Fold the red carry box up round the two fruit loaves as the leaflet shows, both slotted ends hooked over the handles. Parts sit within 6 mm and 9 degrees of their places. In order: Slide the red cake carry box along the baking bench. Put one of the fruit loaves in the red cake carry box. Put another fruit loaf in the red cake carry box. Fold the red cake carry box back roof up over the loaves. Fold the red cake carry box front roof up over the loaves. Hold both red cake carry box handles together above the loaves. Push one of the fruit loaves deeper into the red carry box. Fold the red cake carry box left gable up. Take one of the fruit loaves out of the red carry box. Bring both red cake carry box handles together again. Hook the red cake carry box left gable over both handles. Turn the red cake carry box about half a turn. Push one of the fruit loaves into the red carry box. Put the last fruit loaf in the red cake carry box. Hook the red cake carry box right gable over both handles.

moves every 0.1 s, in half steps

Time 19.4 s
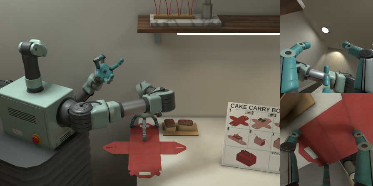C529 R506773641500600492412497452142t500418647i571541647m429541646e526694581 L468665613542432440420442510094t500555647i548473646m452473647e392753647

Rt500503501
hold
hold
R498482500t500502501i497498500m505496501
R498460500t500501500i490494500m511493500
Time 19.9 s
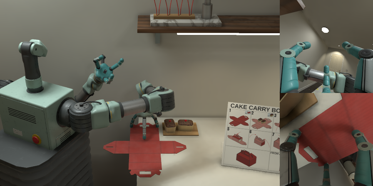C529 R506773642500600492412496452142t500418647i570540647m430541647e525693582 L468665613542432440420441510094t500555647i548473646m452473647e392753647

R498426500i490494500
R498400498t500499499i491495499m496503499
R508384497500494500500i491495500
R526388498502484500500t500499500i490495500
R570420503504464500500i490494500
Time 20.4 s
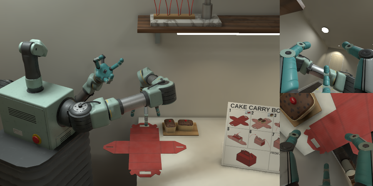C529 R509753642500600492415496447132t500418646i553531647m430540646e526683579 L468665613542432440419442510094t500555647i548473646m452473647e392753647

R616456507508442503500t500515503i486492500m518489504
R648486509508428503500t500506500i499499500m503498500
R658500508510424503500t500511499i499500500m507496499
R638502506510432501500t500508498i502501500m504497498
R608502504508444501500t500511499m507496499
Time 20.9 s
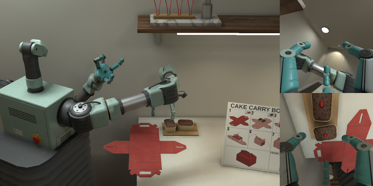C529 R538751644499600498448498414109t500434647i547527647m442533647e527680575 L468665613542432440420441510094t500555647i548473646m452473647e392753647

R564500501506464498500t500510500m509495500
Rt500510500m510495500
Rt500510500i485491498m514492500
Rt500498500i500500499m501499500
Rt500499500i503502500m501500500
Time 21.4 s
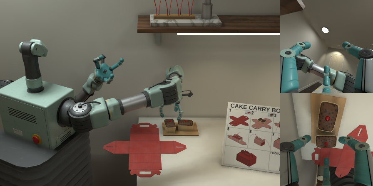C529 R544751644500600500459500409089t500444647i541524646m454527647e527681576 L468665613542432440420441510094t500555647i548473646m452473647e392753647

R498496500t500499500i503502500m503498499
Rt500503500i504502501m500500499
Ri502501500m499500500
hold
R496504498
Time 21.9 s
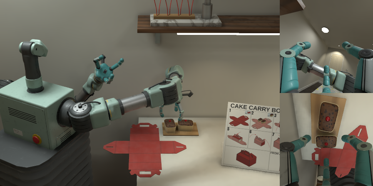C529 R544751644500600500459500409092t500445647i547527647m453527647e527681576 L468665613542432440420441510094t500555647i548473646m452473647e392753647

R496516500
R494532500
R494548502
R494558502
R494562500
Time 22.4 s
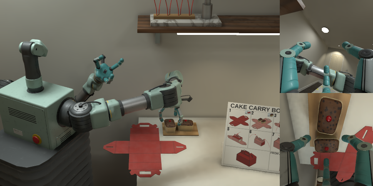C529 R543760644500600500459500409093t500445647i547527647m453527647e527685577 L468665613542432440420441510094t500555647i548473646m452473647e392753647

R496554500500500500500
R496542498
R496526498
R496512498
hold
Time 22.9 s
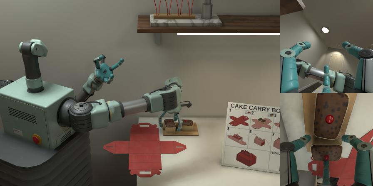C529 R543767644500600500459500409093t500445647i547527647m453527647e527690577 L468665613542432440420441510094t500555647i548473646m452473647e392753647

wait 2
Rt500504500i496498500m503498500
Rt500512500i490494500m510494500
Ri490494500
Rt500501500i497499500m502499500
Rt500503499i495497499m505498499
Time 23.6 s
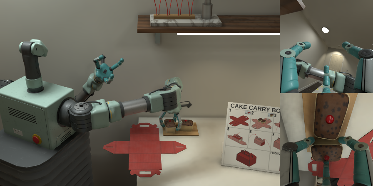C529 R543767644500600500459500409073t500455647i538522647m461522647e527690577 L468665613542432440420441510094t500555647i548473646m452473647e392753647

Rt500501500i499499500m502499500
Rt500505499i496497499m505497499
Rt500503500i499499500m502499500
Rt500503500i496498500m504498500
hold
Rt500502500i496498500m505497500
Ri496498499m505497499
Rt500503499
Rt500502500i497499500
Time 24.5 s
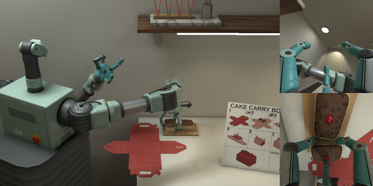C529 R543767644500600500459500409067t500459646i535520646m463521647e527690577 L468665613542432440420441510094t500555647i548473646m452473647e392753647

hold
Rt500501500i498500500m503498500
hold
Rm503499500
R496488500t500501500i498500500
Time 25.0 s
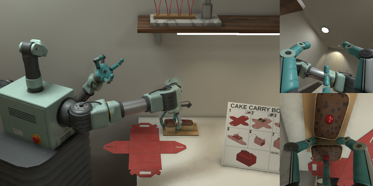C529 R543767644500600500459500409067t500459647i535520647m463522647e527690577 L468665613542432440420442510094t500555647i548473646m452473647e392753647

R496470500m503498500
R496444500i499500500
R496414498t500501500
R485404481500502500500
R467414453500504500500m503499499
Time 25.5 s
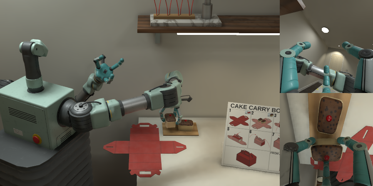C529 R543756644500600500459500409068t500458647i536520647m462521647e527684576 L468665614542432440420442510094t500555647i548473646m452473647e392753647

R448440422500506500500
R432468399498508500500
R422488386498510502500
R417500379498510502500i497499499m503498499e516500395
R417506379500510502500m504498499
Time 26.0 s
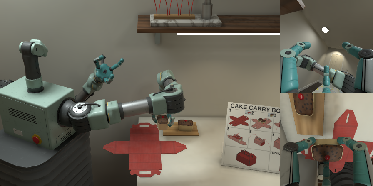C529 R530750625500600500453500412068t500458647i536520647m463522647e532680555 L468665613542432440420441510094t500555647i548473646m452473647e392753647

R419514383500508500500t500502499
R431530402500508500500
R453552434
R473564464t500502500i496498500m505497500
R487560485t500503500
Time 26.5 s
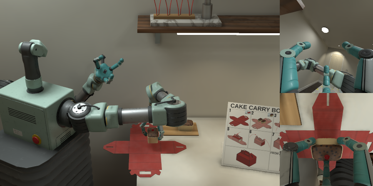C529 R518758607501600501449501414067t500459646i536520646m463522647e533685540 L468665613542432440420441510094t500555647i548473646m452473647e392753647

R494542496498500502500
R496522498
Rt500502500
Ri498499499m504498499
Rt500501500m503498499
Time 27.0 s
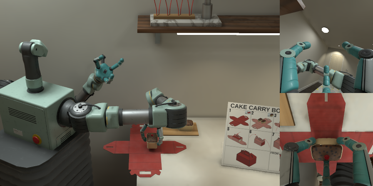C529 R518764607500600500449500414066t500459647i535519647m463521647e533687540 L468665613542432440420441510094t500555647i548473646m452473647e392753647

Ri498500500
hold
R498502500i498500500
R500508500
R500516502
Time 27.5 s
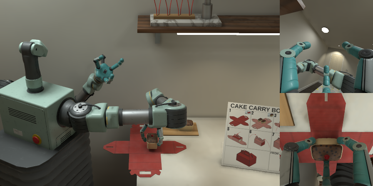C529 R518765607500600499449499414067t500459647i536520647m463522647e533687541 L468665613542432440420441510094t500555647i548473646m452473647e392753647

R500520502
R498520502
R498514500
hold
R498500500502502500500
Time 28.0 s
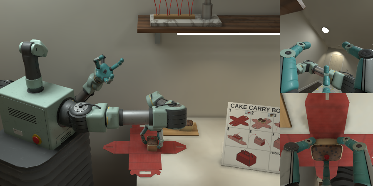C529 R518769607500600499449500414067t500459647i536520647m463522647e533689542 L468665613542432440420441510094t500555647i548473646m452473647e392753647

hold
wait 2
Rt500501500m503498500
Rt500498500i501501500m500499500
Rt500493500i506504500m496502500
Rt500490500i509506500m493504500
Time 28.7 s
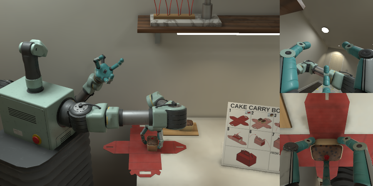C529 R518769607500600500449500414071t500456647i537521647m462522647e533689541 L468665613542432440420441510094t500555647i548473646m452473647e392753647

Rm493504500
hold
hold
hold
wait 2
R496478498t500497500i502502500m498501500
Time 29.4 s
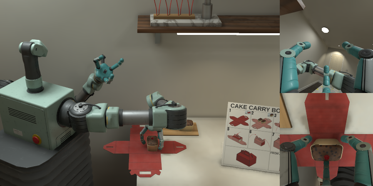C529 R518769607500600500449500414088t500448647i545526647m455526647e533689541 L468665613542432440420441510094t500555647i548473646m452473647e392753647

R496458498
R498426498i502501500
R500408502500502500500e496460498
R515408515500518500500
R534426529498540500500
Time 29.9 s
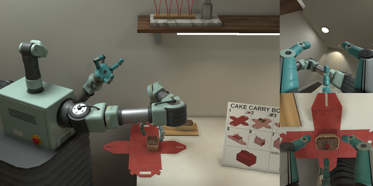C529 R520754608500600501444500417092t500446647i547527647m453527647e533684540 L468665613542432440420441510094t500555647i548473646m452473647e392753647

R551452544498560500500
R562476553500572500500
R568492555500576500500
R570498555500578498500
R570498557500578498500
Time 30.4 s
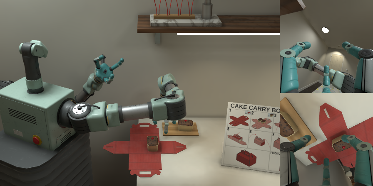C529 R533750619499600500411499455092t500446647i547527647m453527647e532682548 L468665613542432440420441510094t500555647i548473646m452473647e392753647

R568498557500580498500
R568498557500580498500
R568498557500580498500
R570498557500578498500
R570498557500578498500
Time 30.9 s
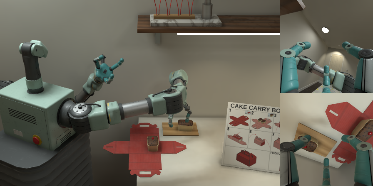C529 R548751631500600499401500510092t500446647i547527647m453527647e531683562 L468665613542432440420441510094t500555647i548473646m452473647e392753647

R570498557502578498500
R566498555502578498500
R557498546502566498500
R543498535500552498500
R524498522500532498500
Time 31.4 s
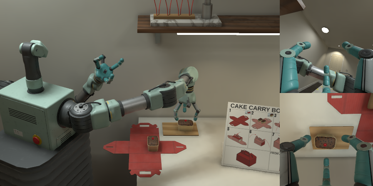C529 R561751641500600500416500555092t500446647i547527647m453527647e526686579 L468665614542432440420441510094t500555647i548473646m452473647e392753647

hold
hold
hold
hold
R496496498500500500500
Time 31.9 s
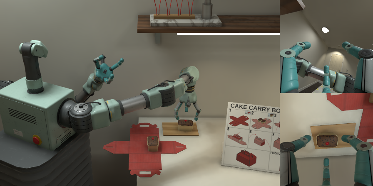C529 R562751642500600500419500558092t500446647i547527647m453527647e525686582 L468665613542432440420441510094t500555647i548473646m452473647e392753647

hold
hold
hold
hold
hold
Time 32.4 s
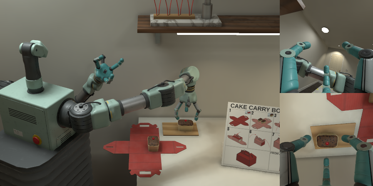C529 R562751642500600500419500558092t500446647i547527647m453527647e525686582 L468665613542432440420441510094t500555647i548473646m452473647e392753647

R496508500
R494522500
R492542501
R492556501
R492560501
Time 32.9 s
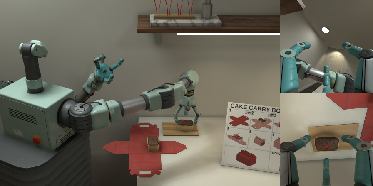C529 R562758643500600500419500558092t500446647i547527647m453527647e525690582 L468665613542432440420441510094t500555647i548473646m452473647e392753647

R494558500
R494546498
R496534498
R494520498
hold
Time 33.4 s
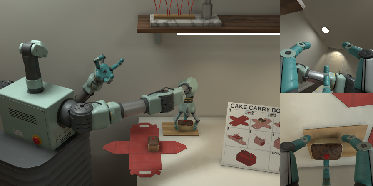C529 R562767643500600500419500558092t500446647i547527647m453527647e524696583 L468665613542432440420441510094t500555647i548473646m452473647e392753647

hold
hold
hold
hold
hold
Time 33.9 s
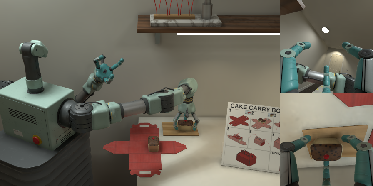C529 R561767643500600500419500558092t500446647i547527647m453527647e524696583 L468665613542432440420441510094t500555647i548473646m452473647e392753647

hold
R494496496
hold
hold
R496496498
